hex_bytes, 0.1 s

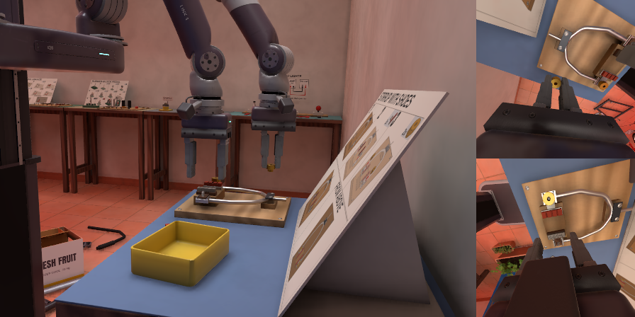R -61 183 835, 1 100 -1, 98 -1 -20, 56. L 78 171 901, -1 100 0, -100 -1 -1, 18. Base. Camera 267, 1 18 98, 100 -3 0

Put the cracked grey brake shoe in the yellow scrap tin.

7FB801838800800800677800800800800800800FEF800800800
